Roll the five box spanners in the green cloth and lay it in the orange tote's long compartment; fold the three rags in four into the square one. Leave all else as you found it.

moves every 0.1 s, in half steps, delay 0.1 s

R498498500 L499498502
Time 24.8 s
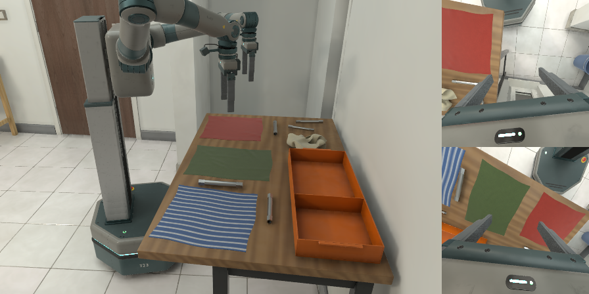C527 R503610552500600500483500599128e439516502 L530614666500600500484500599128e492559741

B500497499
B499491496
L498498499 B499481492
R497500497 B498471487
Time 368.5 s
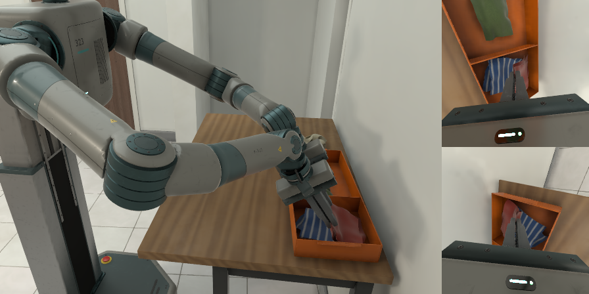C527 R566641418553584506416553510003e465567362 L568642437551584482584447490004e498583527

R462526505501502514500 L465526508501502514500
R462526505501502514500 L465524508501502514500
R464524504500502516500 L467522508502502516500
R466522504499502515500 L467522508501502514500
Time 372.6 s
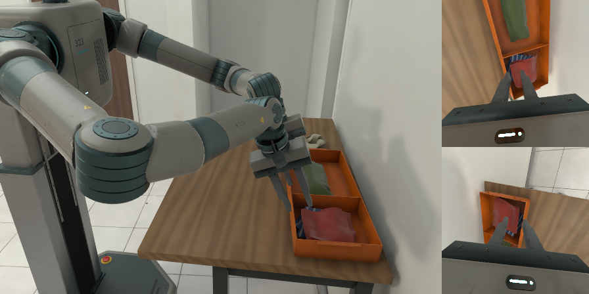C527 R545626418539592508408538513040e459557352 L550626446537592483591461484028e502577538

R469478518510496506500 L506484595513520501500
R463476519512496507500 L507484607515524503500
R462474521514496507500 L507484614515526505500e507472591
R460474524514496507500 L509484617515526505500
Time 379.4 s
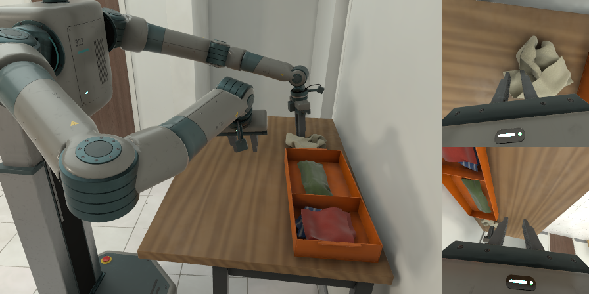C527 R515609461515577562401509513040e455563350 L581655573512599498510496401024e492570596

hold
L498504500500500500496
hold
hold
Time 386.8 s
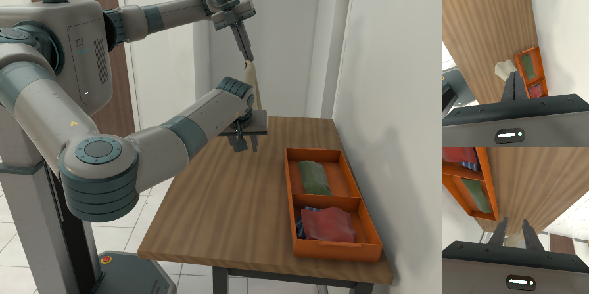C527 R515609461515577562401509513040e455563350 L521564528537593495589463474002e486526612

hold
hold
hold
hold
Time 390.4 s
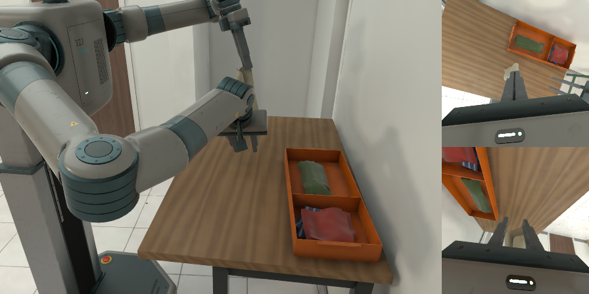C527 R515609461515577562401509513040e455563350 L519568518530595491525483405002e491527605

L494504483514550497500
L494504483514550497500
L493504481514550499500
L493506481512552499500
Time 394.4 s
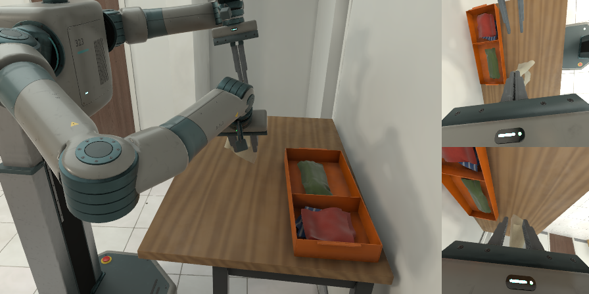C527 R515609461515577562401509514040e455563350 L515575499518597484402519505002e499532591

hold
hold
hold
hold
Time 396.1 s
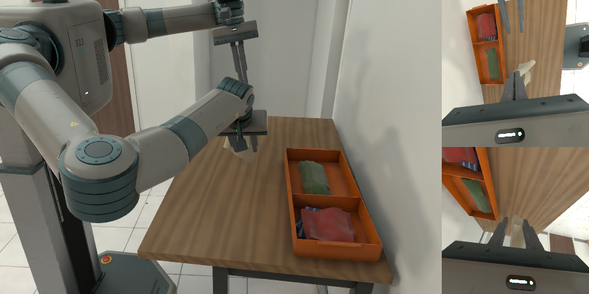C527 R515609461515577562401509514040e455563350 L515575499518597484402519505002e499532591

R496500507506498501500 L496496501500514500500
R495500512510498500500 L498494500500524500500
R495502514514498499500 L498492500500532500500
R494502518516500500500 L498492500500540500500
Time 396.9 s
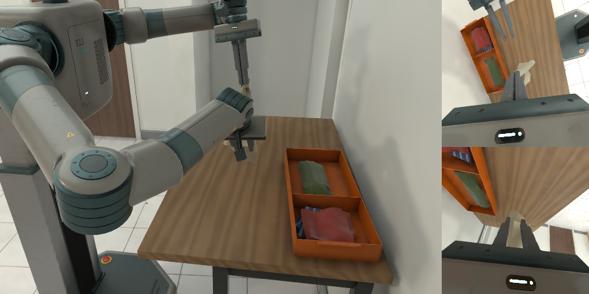C527 R514610465514568572401507513028e451570349 L515574498512597479408519535002e498533593

R491502523523500501500 L496490501500550500500
R491502523523500501500 L496490501500550500500
R493502520523500501500 L496490501500550500500
R491502521522500499500 L498490500500552500500
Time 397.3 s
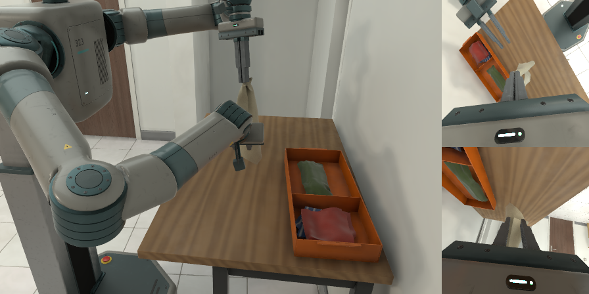C527 R513610468514558580401505513028e448576349 L515572499506597476421519559002e498534594

R491502523522498499500 L498490500500552500500
R491502523522498499500 L498490500500550500500
R491502523522500499500 L498492500500550500500
R491502523520500499500 L498492500500550500500
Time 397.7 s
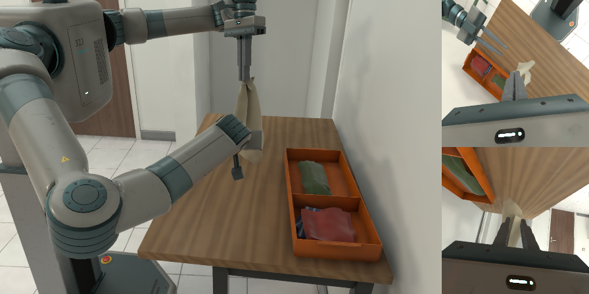C527 R511611471513548587401504513028e445582350 L515571499499597476440519578002e499535593

R493502522520500499500 L496492501500550500500
R493502522521500501500 L496490501500550498500
R493504522523500501500 L496490501500550498500
R491502523523500501500e482546519 L498490500500552500500e507498480
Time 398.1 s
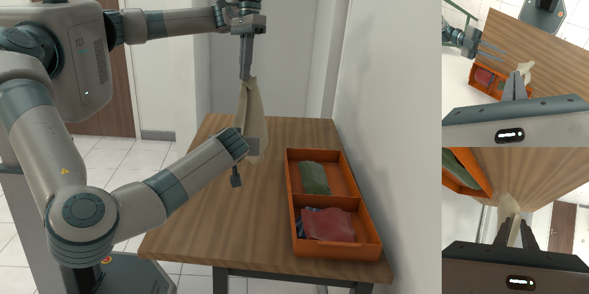C527 R511611475513538591401502513028e442589352 L515570499493597476464519591002e500536590

R491502523522500499500 L498492500500550500500e506486484
R493502520520500499500 L498492500500548500500e504474489
R492502518518500500500 L498492500500544500500e504476489
R494500516516502500500 L498492500500536500500
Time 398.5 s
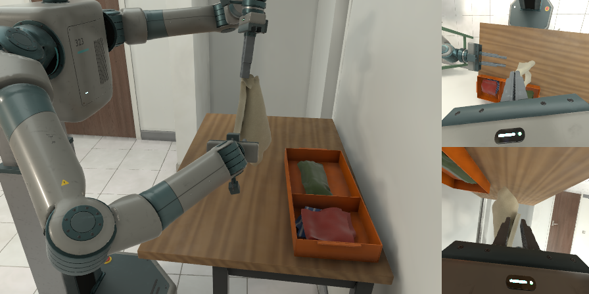C527 R510612478513527595401501513028e439596355 L515569499487597479489519597002e501533588

R495500512512500499500 L498492500500528500500
R496500509508500500500 L496496501500518500500
hold
R497498503
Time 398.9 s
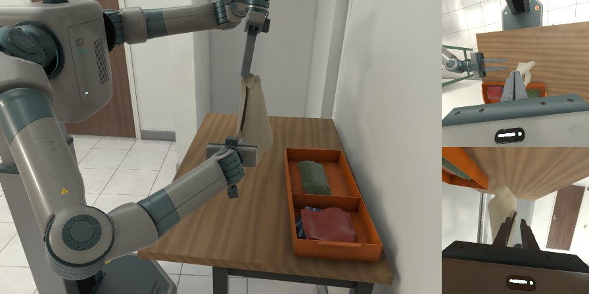C527 R509612480513521597401500513028e438600357 L515568499483597481504520598002e501532587

L498498500
hold
hold
hold
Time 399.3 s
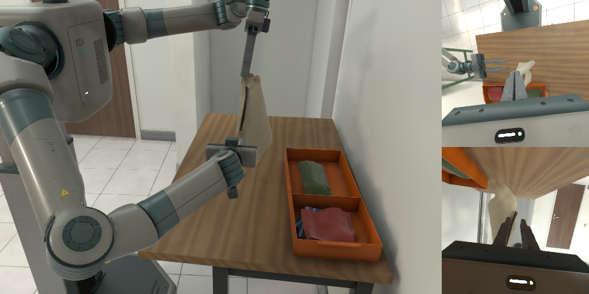C527 R509612480513521597401500513028e438600357 L515568499483597482505520598002e501532587

hold
hold
hold
hold
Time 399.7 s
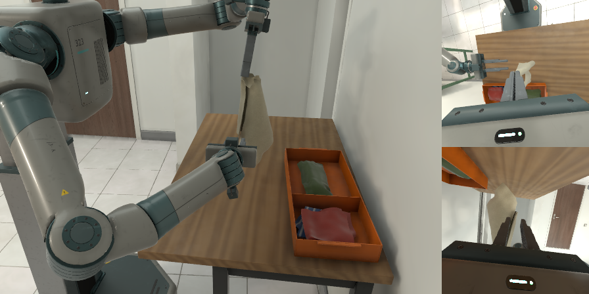C527 R509612480513521597401500513028e438600357 L515568499483597482505520598002e501532587

hold
hold
hold
hold
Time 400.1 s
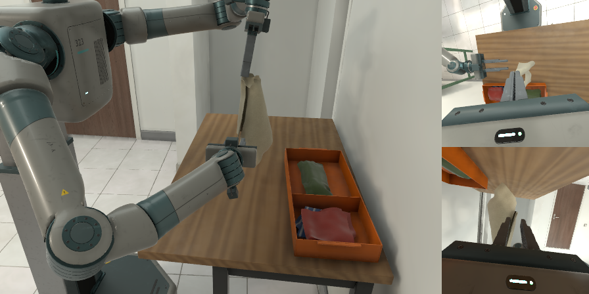C527 R509612480513521597401500513028e438600357 L515568499483597481505520598002e501532587

hold
hold
hold
R498500509
R500504518500502498500
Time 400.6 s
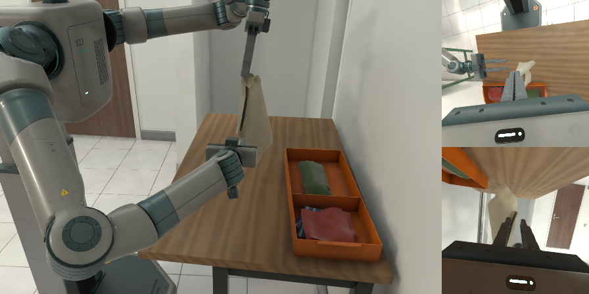C527 R509612480513521597401500513028e438600357 L515568499483597481505520598002e501532587

R502506533
R502510545
R501510557
R503510565e534512541
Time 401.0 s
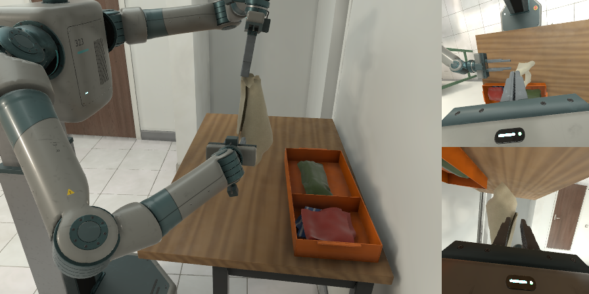C527 R510614486514521597401500514028e440602360 L515568499483597482505519598002e501532587

R505508565e536508541
R504506561e536504539
R503504549
R501502539
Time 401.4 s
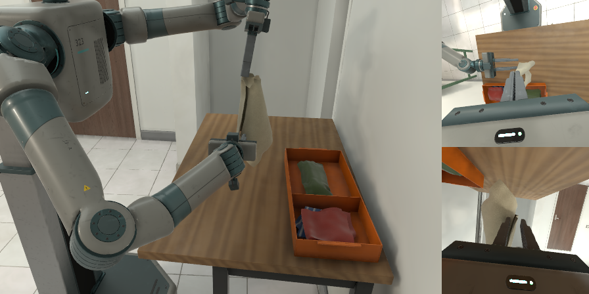C527 R511615495514521597401500514028e445603366 L515568499483597481505520598002e501532587

hold
R499500513
hold
hold
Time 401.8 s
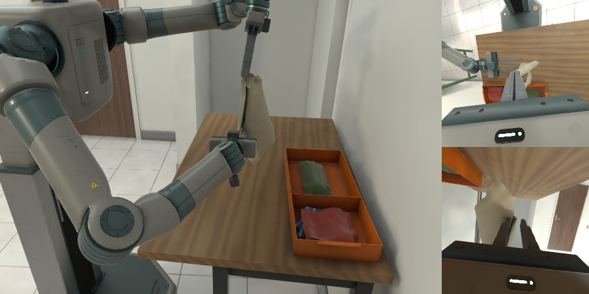C527 R511616498514521597401501514028e447603368 L515568499483597481505520598002e501532587

hold
R496498501500500500472
hold
hold
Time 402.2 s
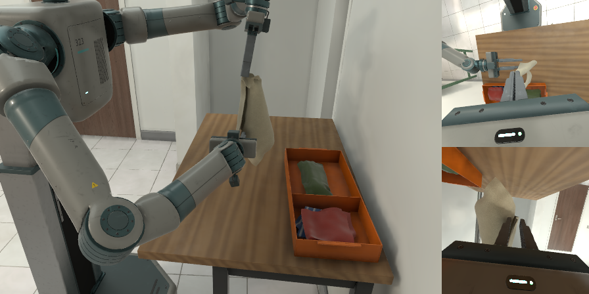C527 R511616498514521597401500514002e447603368 L515568499483597481505520598002e501532587

hold
hold
hold
hold
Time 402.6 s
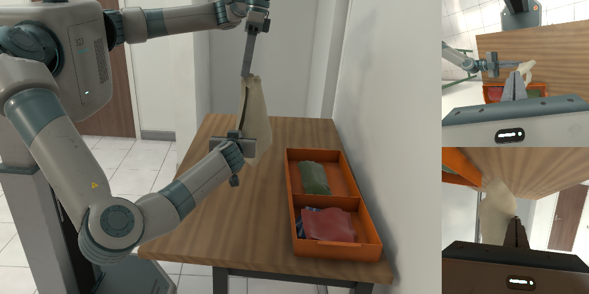C527 R511616498514521597401500514002e447603368 L515568499483597481505520598002e501532587

hold
hold
hold
hold
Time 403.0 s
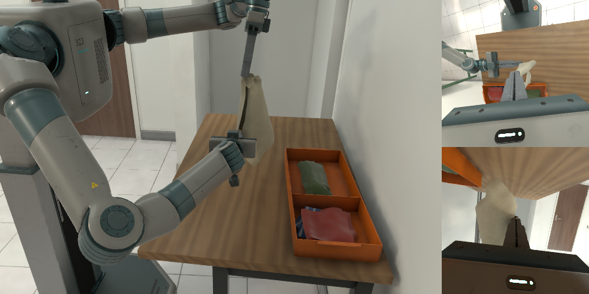C527 R511616498514521597401500514002e447603368 L515568499483597481505520598002e501532587

hold
hold
hold
hold
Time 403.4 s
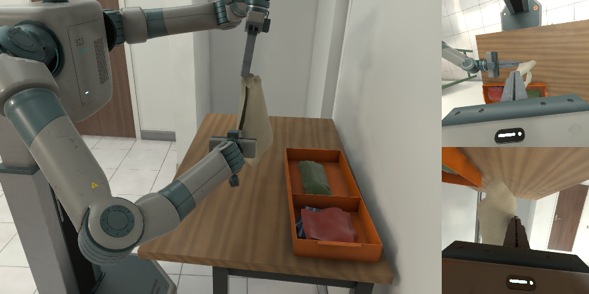C527 R511616498514521597401500514002e447603368 L515568499483597481505520598002e501532587

hold
R500498500498500500500 L499498504500494500500
R501496498494500499500 L502498510502486500500
R505494497489500498500 L504498518502476500500
R507492496485500499500 L508498525504468499500
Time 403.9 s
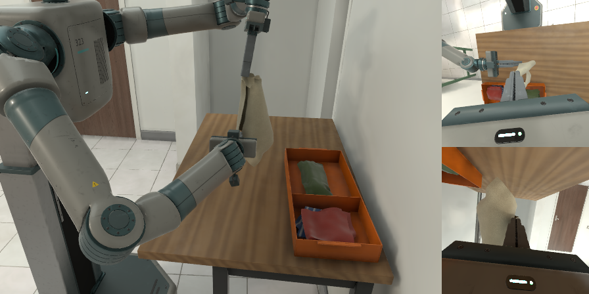C527 R511615498514523596401501514002e448601367 L516568500484597481499519598002e501532588

R509490496483500498500 L509500531504460499500
R509490494481500498500 L512500534504454501500
R509488494479500499500 L513500536504452501500
R509488494479500499500e543434492 L515500536502450501500
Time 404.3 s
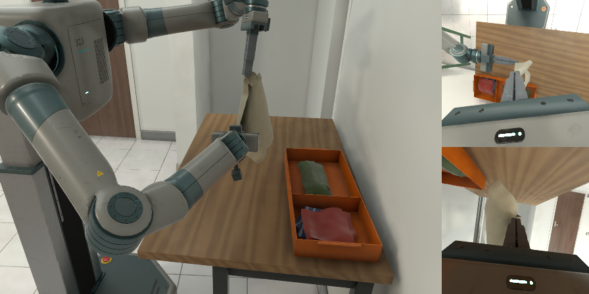C527 R513614497514532594401503514002e453594365 L518569505489597480477517596002e498531593

R511486495477500499500e544434496 L515502536502450500500
R511486495477502497500e541436498 L512502534502448500500
R511486495477502497500e538442503 L512502534502448501500
R509484496479502497500e536446506 L512504534500448502500
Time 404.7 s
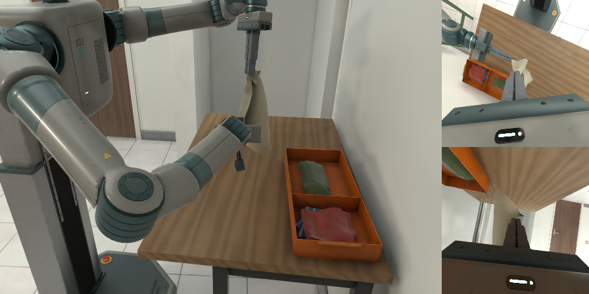C527 R515612497515543589401505514002e460583364 L520569510494598479451516586002e495531599

R509484496479500499500 L514504534500450502500
R512484497479502499500 L514506534500450502500
R512484497477502499500 L514506532499450502500
R512482497477502499500 L514506532498448500500
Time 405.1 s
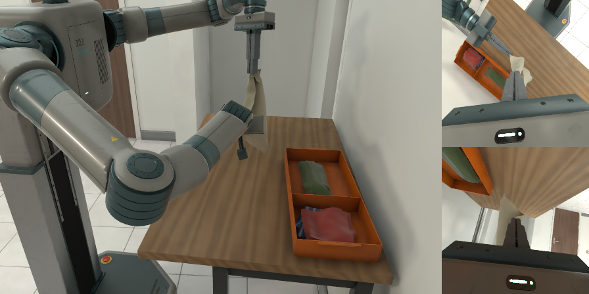C527 R517610496516552584401507514002e465576365 L523570515499598478430515570002e492531604

R512482497477502497500 L512506532496448501500
R512482497479502497500 L512506532496448501500
R510482500479502497500 L511506530497450503500
R512482497479502499500 L513508530497450503500e480498527
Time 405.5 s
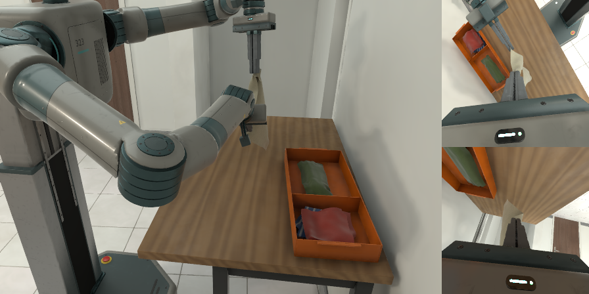C527 R519608496517562577402510514002e470568368 L525571520504597477413515547002e489532610

R512480497477502499500 L513508528495450503500e480502527
R512482497477502499500 L513508530494450501500e478500528
R510480500477502499500 L513508528492450502500
R512480499479504497500 L511508530492450502500
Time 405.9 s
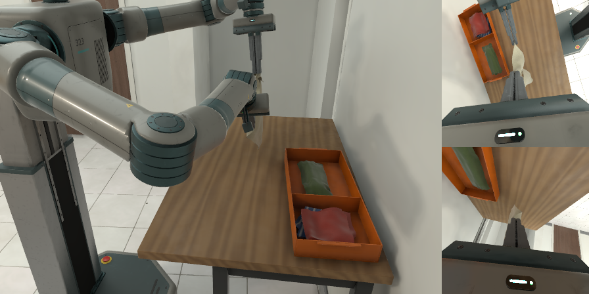C527 R521605496518570569402512514002e474561371 L528573525509597476403515521002e485532614

R513478501479504497500 L513508528491450504500
R512478499479504497500 L513508528491450504500
R513478501479502499500 L512510526491450504500
R511480502479502499500 L512510526490450502500
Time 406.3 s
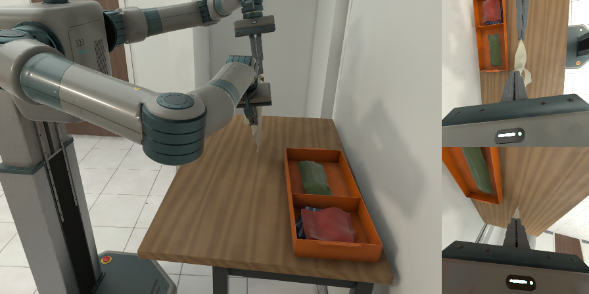C527 R524602496521577560402515514002e479554376 L530575530514596474401513494002e481533619

R511480502479502499500 L512510526490450502500
R511478502479504497500 L512510526488450503500
R513476501479504497500 L512510524489450505500
R511476502479504497500e522446542 L512510524487450505500
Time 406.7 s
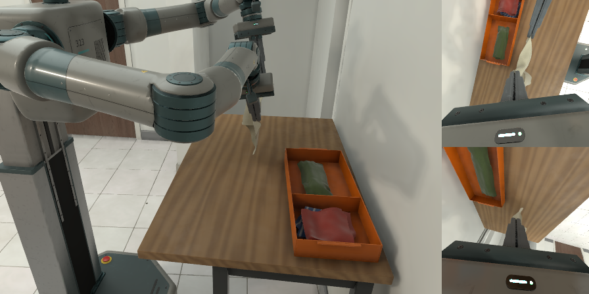C527 R526599497522583551402517514002e482547382 L532577534519594473406510467002e478535623

R511476502479504499500 L512512524487452505500
R511476502477504499500 L512512524486452503500
R513476503477504499500 L512512524486452503500
R511474504479504497500 L511512522484452504500
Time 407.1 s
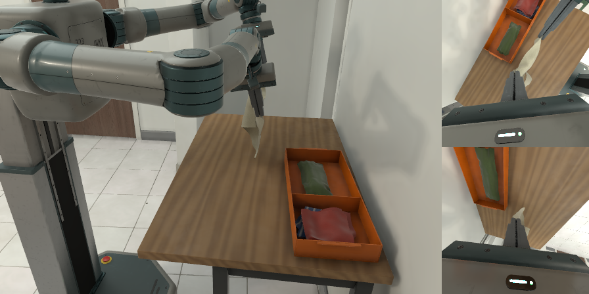C527 R528596497523589540403519514002e486538389 L535579538524593472418504443002e474537626

R513476503479504497500 L511512522485452506500
R511474504479504497500 L511512520483452506500
R512474505479504499500 L511512520483452506500
R512472507479504499500 L511514520482452504500
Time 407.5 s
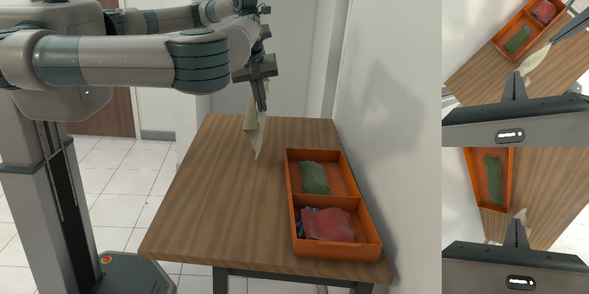C527 R530592498525592529403522513002e488531397 L537581541529591471435496424002e470539629

R512474507479506499500 L511514520482452504500
R512474507479506497500 L511514520482454504500e481508515
R512474505481506496500 L510514518481456507500e481506515
R510476506483504496500 L510514516483460506500
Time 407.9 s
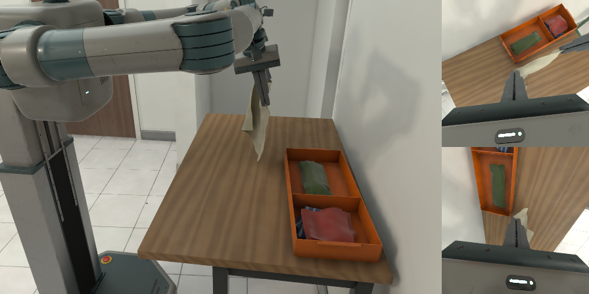C527 R533589500526595518404524514002e490525406 L539584545534589470457486411002e467540632

R507480504485504497500 L507510513484468504500
R505484505489502498500 L506508507488476503500
R502488501 L501504504494484501500
L500500502
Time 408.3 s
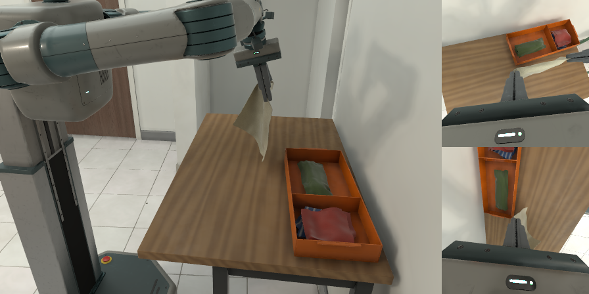C527 R534586501527596511404526513002e490521411 L540586547536588469471479407002e465541634

hold
hold
hold
hold
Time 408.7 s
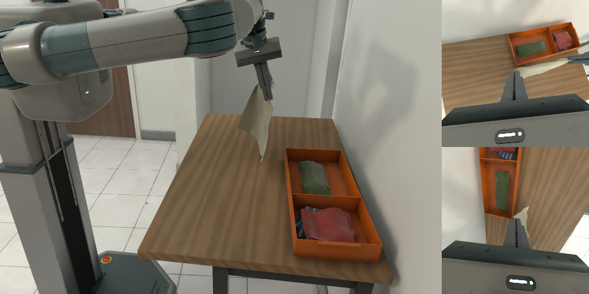C527 R534586500527596511404526513002e490521412 L541586547537588469473478406002e465541634

hold
hold
hold
hold
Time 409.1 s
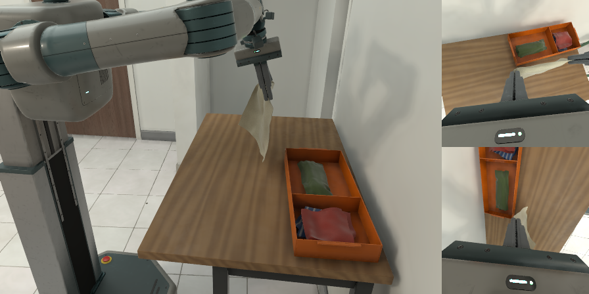C527 R534586501527596511404526513002e490521412 L541586547537588469473478406002e465541634

hold
hold
hold
hold
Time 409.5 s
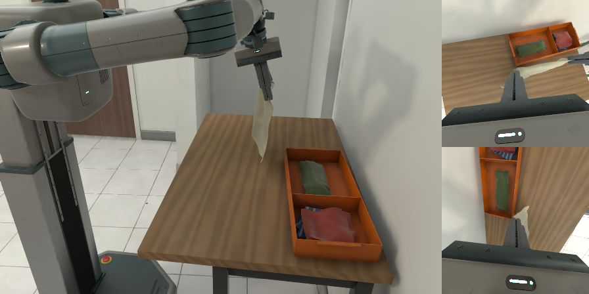C527 R534586501527596511404526513002e490521412 L541586547537588469473478406002e465541634

hold
hold
hold
hold
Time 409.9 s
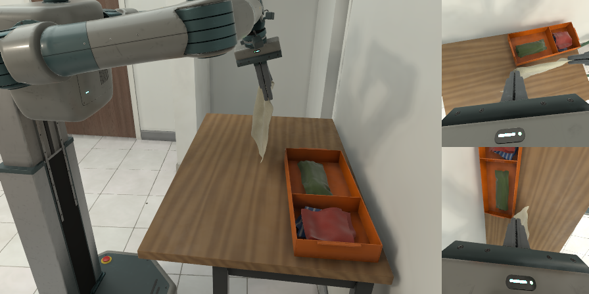C527 R534586501527596511404526513002e490521412 L541586547537588469473478406002e465541634

R498498499
hold
hold
hold
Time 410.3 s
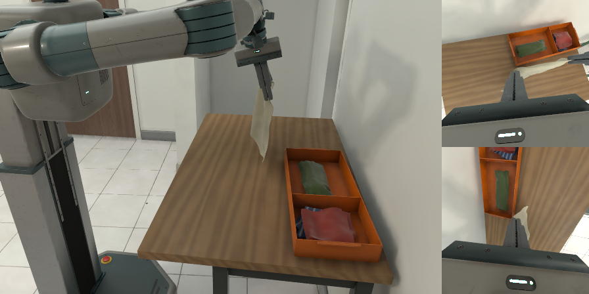C527 R534586501527596511404526513002e490521412 L541586547537588469473478406002e465541634

hold
hold
hold
hold
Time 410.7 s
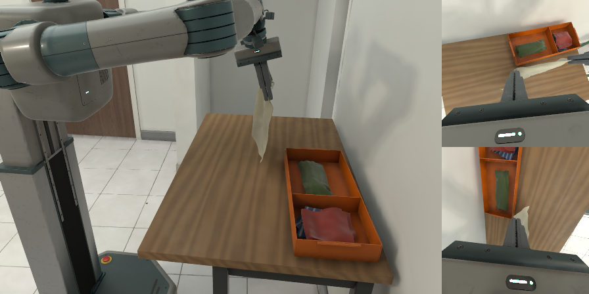C527 R534586501527596511404526513002e490521412 L541586547537588469473478406002e465541634

hold
hold
hold
hold
